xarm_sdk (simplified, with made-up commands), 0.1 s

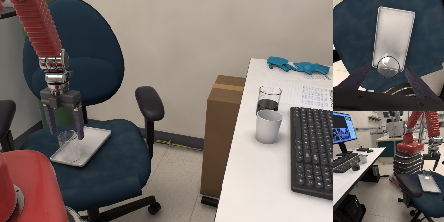R 258 493 661, 0 -1 -100, 71 -70 0, 104. Camera 147 -493 1247, 41 78 -47, 89 -46 1
arm.set_servo_cartesian([258.0, 493.4, 661.1, 179.9, 0.3, 45.4])
arm.set_gripper_position(688)

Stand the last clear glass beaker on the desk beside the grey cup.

arm.set_servo_cartesian([258.4, 493.8, 628.8, 179.9, 0.2, 45.3])
